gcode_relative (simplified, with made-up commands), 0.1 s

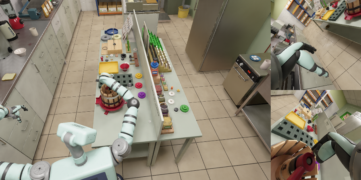R 710 -296 265, 14 -10 -98, 82 -54 17, 0, tips 17 37 67, 14 41 105, 5 36 63. L 495 340 341, 0 -1 -100, -97 26 0, 78, tips 13 6 104, 18 -85 105, 3 -84 105. Base. Camera -276 -192 1221, 64 -21 -74, -30 -95 0

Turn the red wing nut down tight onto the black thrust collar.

T1 G91 G1 X-1.7 Y-1.5 Z0.0
